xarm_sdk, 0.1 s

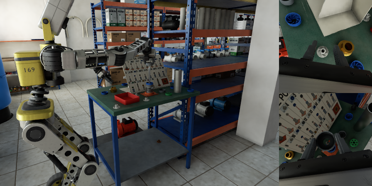R 674 82 246, 44 55 -71, 78 -63 0, 52. L 456 357 67, 64 -30 -70, -42 -91 0, 46. Base. Camera 50 -1095 426, 40 87 -30, 91 -42 -2
right.set_servo_cartesian([674.3, 81.7, 246.0, -179.9, -44.9, 50.9])
right.set_gripper_position(401)
left.set_servo_cartesian([456.3, 356.9, 66.7, -179.9, -45.2, -24.9])
left.set_gripper_position(356)
base.move(0.0, 0.0, 0.0)

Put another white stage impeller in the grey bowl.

right.set_servo_cartesian([674.3, 81.7, 234.5, -179.9, -44.9, 50.9])
right.set_gripper_position(379)
left.set_servo_cartesian([455.6, 357.3, 58.7, -179.9, -45.2, -21.4])
left.set_gripper_position(224)
base.move(0.1, 0.1, 0.0)
